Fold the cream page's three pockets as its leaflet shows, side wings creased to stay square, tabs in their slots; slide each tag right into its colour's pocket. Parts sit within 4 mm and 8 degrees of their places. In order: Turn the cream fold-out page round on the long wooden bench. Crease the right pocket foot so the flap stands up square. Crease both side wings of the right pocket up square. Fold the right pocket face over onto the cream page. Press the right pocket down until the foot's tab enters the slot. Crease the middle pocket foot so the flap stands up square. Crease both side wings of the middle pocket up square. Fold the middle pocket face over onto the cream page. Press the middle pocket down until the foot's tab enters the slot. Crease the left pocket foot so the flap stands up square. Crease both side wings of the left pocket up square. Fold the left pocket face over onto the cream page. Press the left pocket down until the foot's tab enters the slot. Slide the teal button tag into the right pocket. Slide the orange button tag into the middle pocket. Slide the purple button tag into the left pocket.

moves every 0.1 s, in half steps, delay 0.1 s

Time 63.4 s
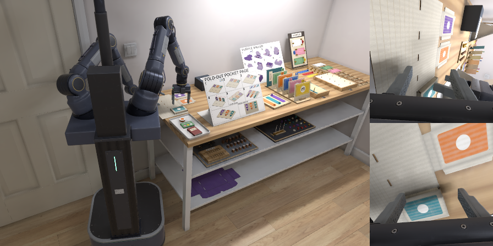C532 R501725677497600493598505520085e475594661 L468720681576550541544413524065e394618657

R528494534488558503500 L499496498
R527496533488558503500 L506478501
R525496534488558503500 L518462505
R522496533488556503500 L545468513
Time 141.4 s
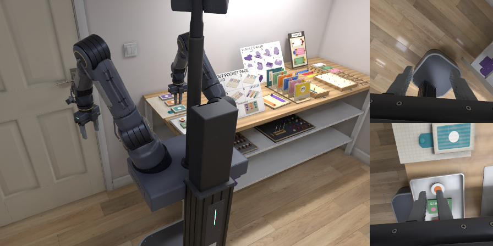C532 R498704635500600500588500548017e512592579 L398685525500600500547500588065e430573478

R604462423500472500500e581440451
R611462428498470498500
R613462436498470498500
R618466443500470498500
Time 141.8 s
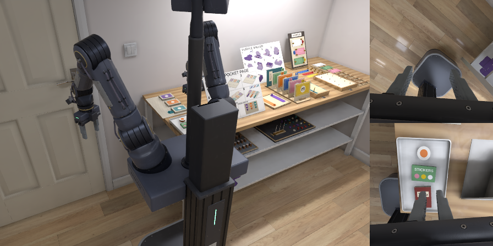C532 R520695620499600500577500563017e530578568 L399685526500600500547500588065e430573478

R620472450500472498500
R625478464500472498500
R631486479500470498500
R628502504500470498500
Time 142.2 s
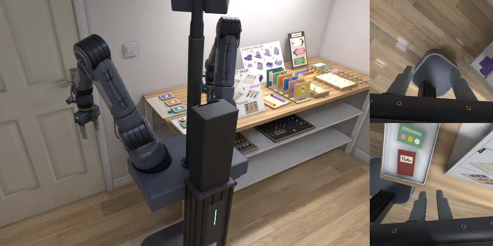C532 R545689609499600500562500579017e553572558 L399685526500600500547500588065e430573479

R626516531500470498500
R608530562500472498500
R588542583500472498500
R573550588500474500500
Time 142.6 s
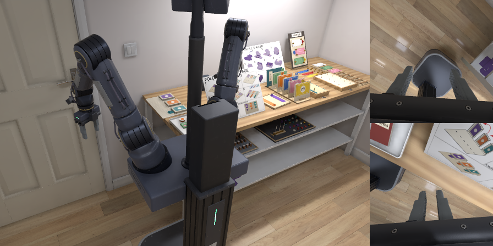C532 R570692616500600500543500590017e558575565 L399685526500600500547500588065e430573479

R563548580502478500500e504560591
R563536553502482500500
R557520526502486500500
R537506508
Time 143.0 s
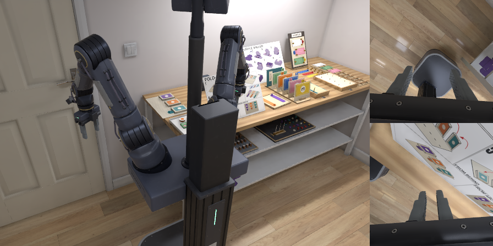C532 R585702632500600499528501596017e559587584 L399685526500600500547500588065e430573478

R511500502
hold
hold
hold
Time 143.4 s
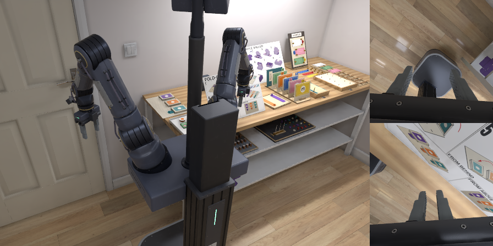C532 R589703633500600500525500597017e561589586 L399685526500600500547500588065e430573478

hold
B500497500
B500487500
B501474500
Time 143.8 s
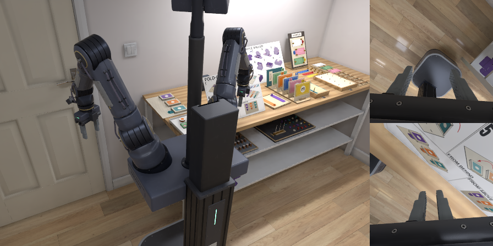C532 R590703634500600500525500597017e562589586 L399685526500600500547500588065e431573479

B501461501
B501450501
B501443501
B501438500
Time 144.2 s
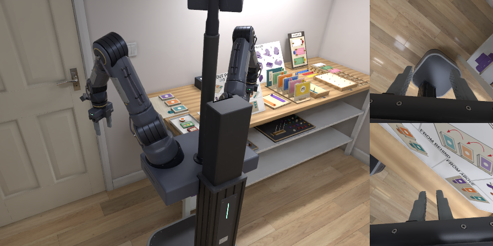C532 R605703643500600500525500597017e574589594 L415685535500600500547500589065e444573486

B501439500
B501439501
B501446501
B500456500
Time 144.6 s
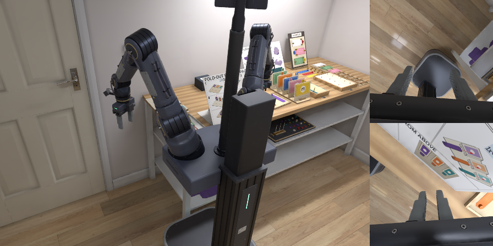C532 R628704657500600500525500597017e597589607 L438685548500600500546500589065e467573500

B500466500
B500480500
R497496497
hold
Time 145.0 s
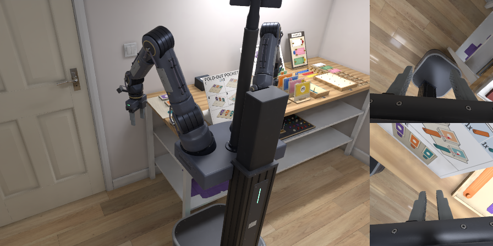C532 R639704663500600500525500597017e610589615 L449685555500600500546500589065e480573507

hold
hold
hold
hold
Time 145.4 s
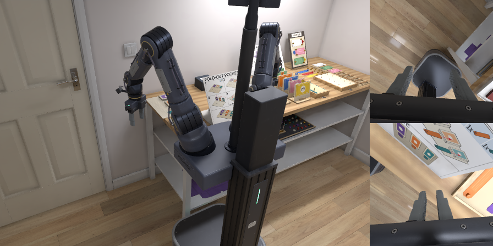C532 R638703663500600500525500597017e610589615 L448685554500600500546500589065e480573507

hold
R516496515500498500500
R534494533500494500500
R553494552500474500500
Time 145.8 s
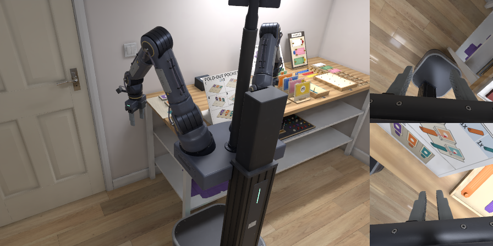C532 R640703665500600500524500597017e611590616 L448685554500600500546500589065e480573507

R565494561500454500500
R567498563500442500500
R561508560502436500500
R547534547502434500500
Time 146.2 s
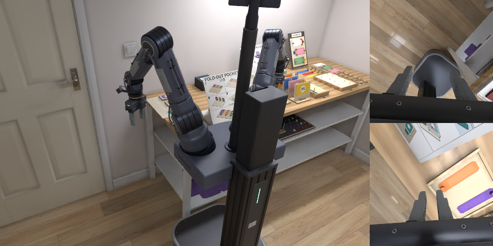C532 R653703679500600499489501599017e618599622 L448685554500600500546500589065e480573507

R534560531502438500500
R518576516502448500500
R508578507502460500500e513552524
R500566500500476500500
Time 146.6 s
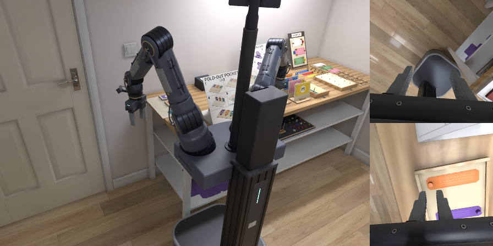C532 R660716685500600500449500586017e626612629 L448685554500600500546500589065e480573507

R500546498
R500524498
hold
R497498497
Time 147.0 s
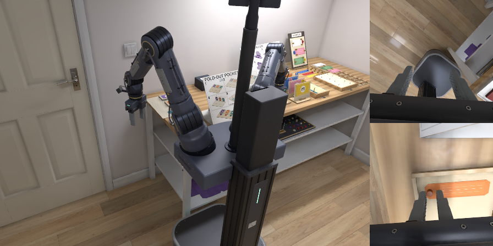C532 R660725685500600499443500582017e627619632 L448685554500600500546500589065e480573507

hold
R504498499502502500500
R529498502502504500500
R552498505500508500500
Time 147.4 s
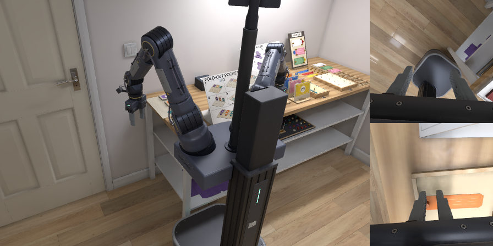C532 R660725685500600500444500583017e627619632 L448685554500600500546500589065e480573507

R541498501
hold
hold
hold
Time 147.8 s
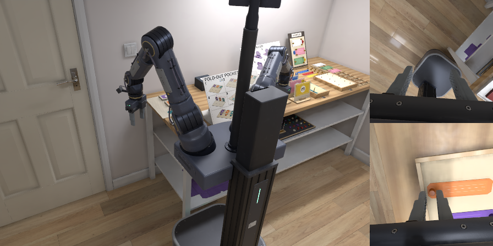C532 R667725686500600500447500585017e631623632 L448685554500600500546500589065e480573507

hold
hold
R500508500
R500516500
R500516498
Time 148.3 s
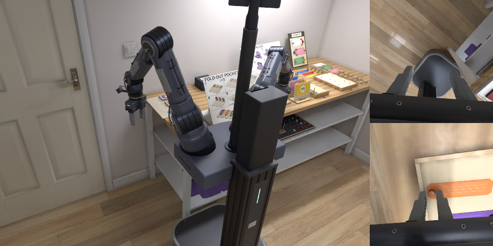C532 R667727686500600500447500585017e631624632 L448685554500600500546500589065e480573507

R502510498
hold
R500500498
hold
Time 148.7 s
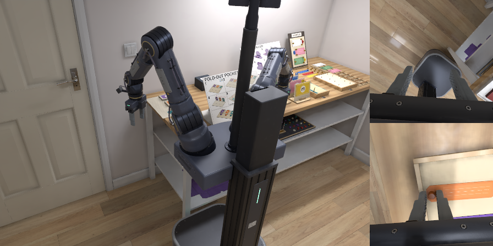C532 R667729686500600500447500585017e631626633 L448685554500600500546500589065e480573507

hold
hold
hold
R499496496
hold
hold
hold
R500498498500500500493
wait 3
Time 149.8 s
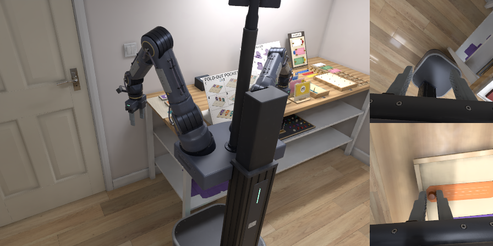C532 R667729686500600500447500585017e631626633 L448685554500600500546500589065e480573507

hold
R500498498502500500496
hold
R500498498500500500496
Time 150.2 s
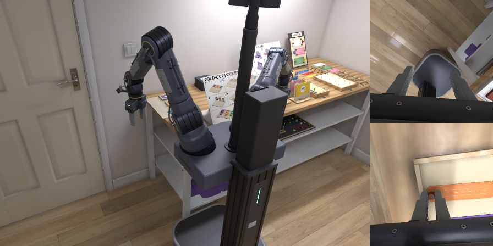C532 R667729686500600500447500585011e631626632 L448685554500600500546500589065e480573507

R495484497
R491460496
R484428493
R477406491
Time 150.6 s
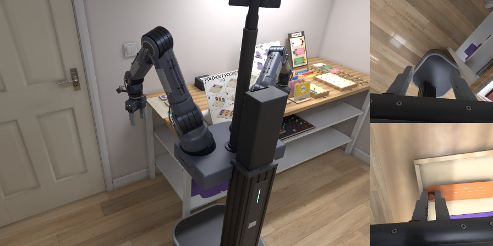C532 R666725686500600500447500585011e630622632 L448685554500600500546500589065e480573507

R474388492
R469380490e468426468
R465376491
R463374492
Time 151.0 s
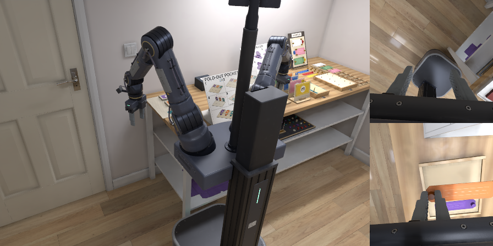C532 R661703685500600500447500585011e625607625 L448685554500600500546500589065e480573507

R461376492500502500500
R456376495500504500500
R442384498498508500500
R427396502498510500500
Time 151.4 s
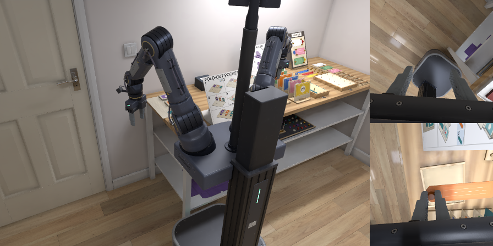C532 R653676683500600501448500585011e620593616 L448685554500600500546500589065e480573507

R407414506500512500500
R393440507500514500500
R384456511500514500500
R380462514500516500500e454488498
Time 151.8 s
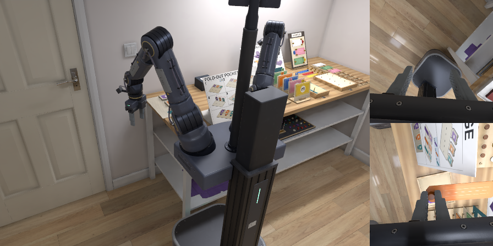C532 R634658685500600500456500590011e613586610 L448685554500600500546500589065e480573507

R379466517500518502500e452494507
R378470521500520502500
R378476523500522500500
R377484525500522500500
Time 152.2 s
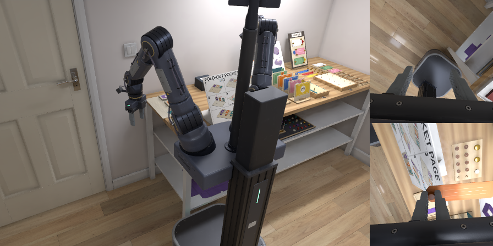C532 R607650688500600500468500595011e603584610 L448685554500600500546500589065e480573507

R377496527500526502500
R377512527500530502500
R388538521500530500500
R401568514500532500500
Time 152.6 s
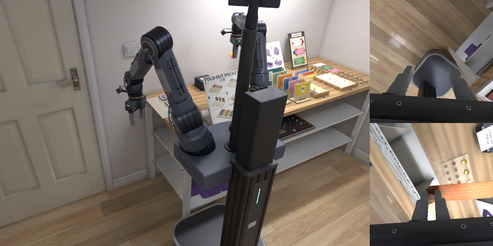C532 R581650694500600500487500599011e591589616 L448685554500600500546500589065e480573507

R423594503500532502500
R445608492502530502500
R454608486502526502500e461518507
R451598482500522500500
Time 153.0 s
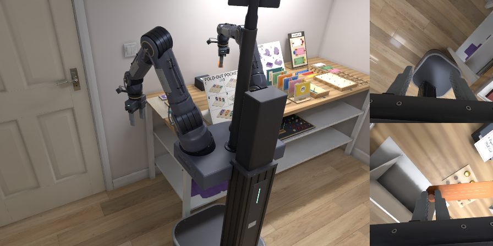C532 R563669695500600500510500599011e581594620 L448685554500600500546500589065e480573507

R444576486500518500500
R441542495502512500500
R452518496500508502500
R477504497
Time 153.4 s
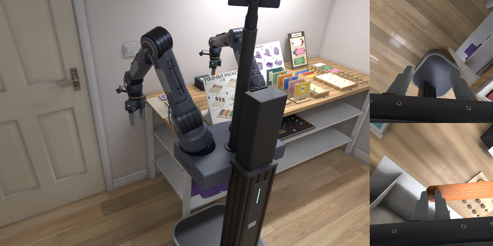C532 R551685693501600500524500597011e572599622 L448685554500600500546500589065e480573507

hold
hold
hold
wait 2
R504498501
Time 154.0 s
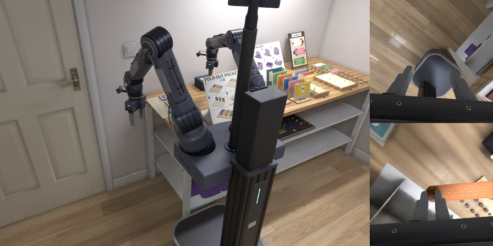C532 R548686692500600500525500597011e570600622 L448685554500600500546500589065e480573507

hold
hold
hold
B500503500
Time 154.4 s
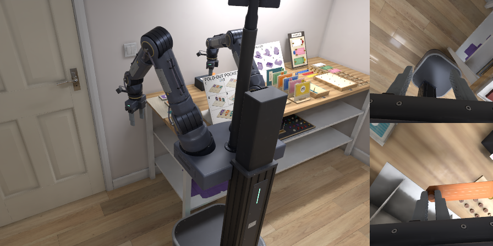C532 R548686693500600500525500597011e570600622 L448685554500600500546500589065e480573507

B500510500
B501521500
B501533500
B501544499
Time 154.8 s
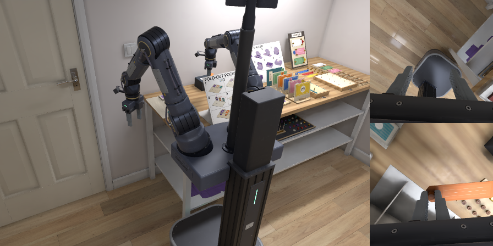C532 R543686690499600500525500597011e567600620 L443685552500600500546500589065e476573505

B501552499
B501558500
B501563500
B502567499
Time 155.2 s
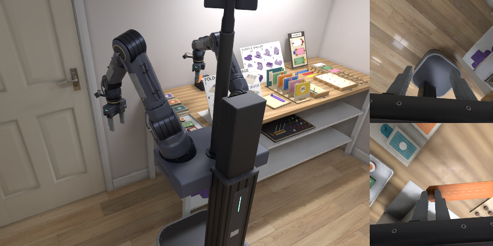C532 R523686679500600500525500597011e548600610 L423685541500600500546500589065e457573495

R499498496 B502568499
B502566500
B501562500
B501557500
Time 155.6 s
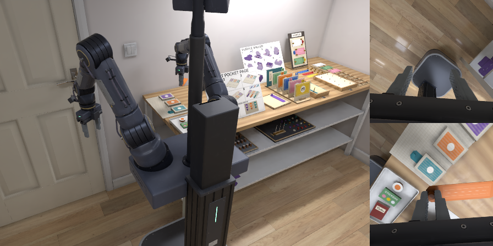C532 R497686665500600500525500597011e523600597 L397685527500600500547500588065e432573482

B501549500
B501540500
R504500501500500500500 B501530500
B501519500
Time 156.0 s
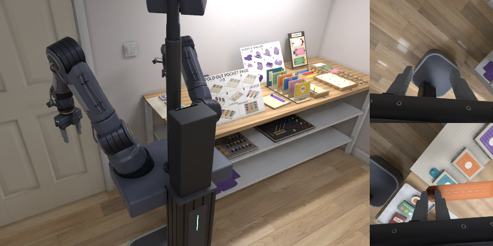C532 R480686656500600500526500597011e504600586 L379686518500600500547500588065e413573471

B501509500
B508504500
B522508500
B537514500
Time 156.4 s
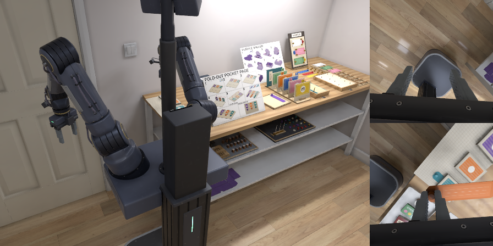C532 R476686655500600500526500597011e498600585 L376685517500600500547500588065e407573470

B546518501
B548518501
B544517501
B533512500
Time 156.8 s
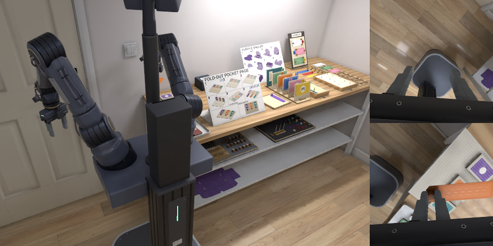C532 R459686669500600500525500597011e483601597 L358686531500600500546500589065e393573482

B517506500
hold
hold
hold
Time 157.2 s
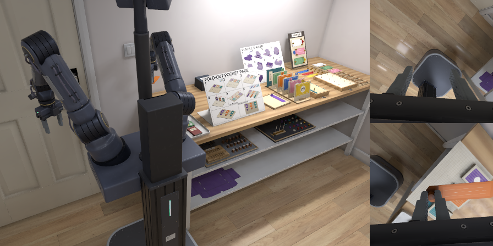C532 R454686673500600500525500597011e476600603 L354685535500600500546500589065e385573487

hold
hold
hold
hold
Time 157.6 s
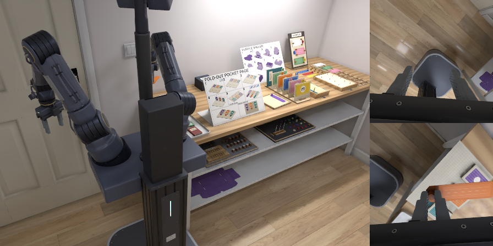C532 R454686674500600500525500597011e476600603 L353685535500600500546500589065e385573488

R499518496
R494540493500504500500
R492562492500522500500
R490570490500540500500
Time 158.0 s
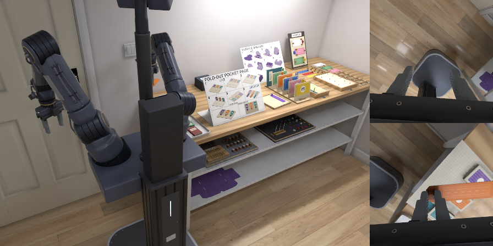C532 R453692673500600500528500596011e475602604 L353685535500600500546500589065e385573488

R490574490500552500500
R490568490502556500500
R489568488500558500500
R485566487500558502500
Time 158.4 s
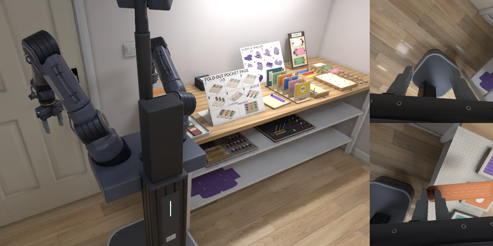C532 R451708671500600500563500578011e470608606 L353685535500600500546500589065e385573488

R473558479500554502500
R464548469502548500500
R472544474500530500500
R486542485500512500500
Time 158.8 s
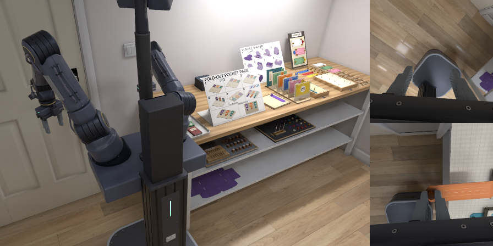C532 R444720666500600500587500550011e463614606 L353685535500600500546500589065e385573488

R503536497e489524505
R513524503
R511512504
hold
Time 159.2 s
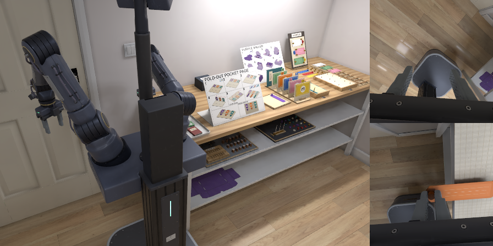C532 R445727666500600500588500547011e460619607 L353685535500600500546500589065e385573488

hold
hold
R511508504
R518516508
R519514510
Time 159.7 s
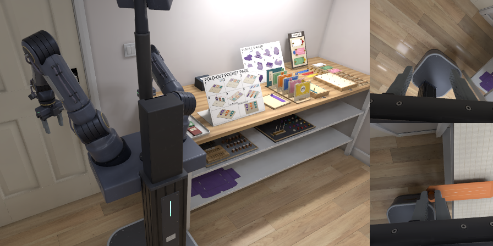C532 R446728666500600500588500548011e460619607 L353685535500600500546500589065e385573488

R516504509502500500500
R518500506
R520498506
R518498506
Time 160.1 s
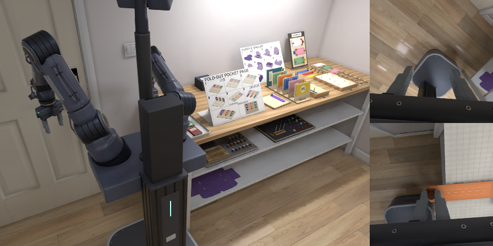C532 R449730668500600501588499548011e462621609 L353685535500600500546500589065e385573488

R516500507498500502500
R513500505
R513500505498500502500
R509498502
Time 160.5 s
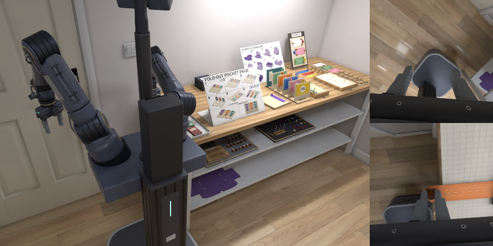C532 R453730670499600500588501548011e465621611 L353685535500600500546500589065e385573488

R504498499500500502500
hold
hold
R502498500500500500510
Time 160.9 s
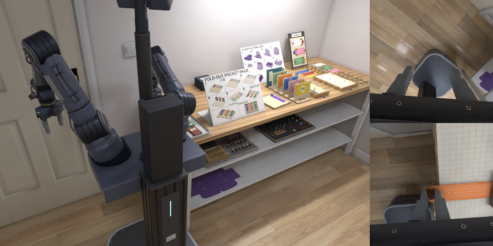C532 R454730671498600500588502548011e466621611 L353685535500600500546500589065e385573488

R502498500500500500506
hold
hold
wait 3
R509500502500500498500
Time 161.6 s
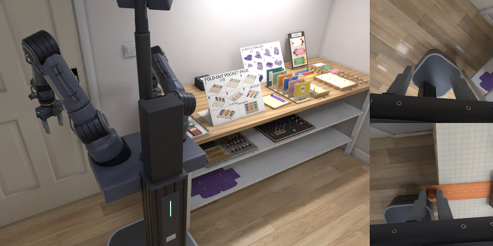C532 R454730671498600500588502548017e466621611 L353685535500600500546500589065e385573488

R516502507501500496500
R530502514
R541500519
R553498525
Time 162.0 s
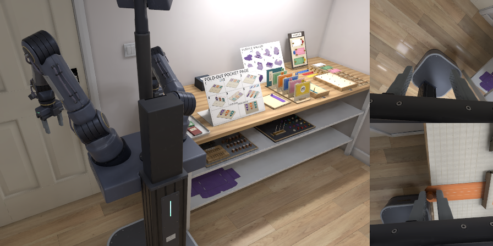C532 R458731673500600500588500548017e467622612 L353685535500600500546500589065e385573488

R555498527
R551498526
R544498521
R532498515
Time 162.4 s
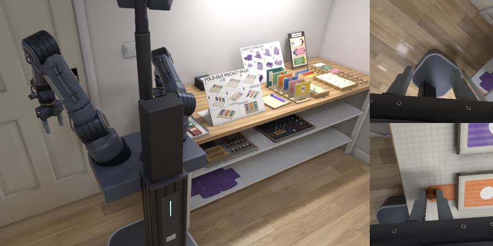C532 R469731679500600500588500548017e474624616 L354685535500600500546500589065e385573488

R523498509
hold
hold
hold
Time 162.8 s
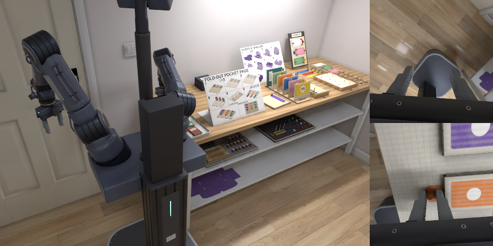C532 R472731681500600500588500548017e477626617 L354685535500600500546500589065e385573488

hold
R500490498
R500480498
R500466498
R500450498
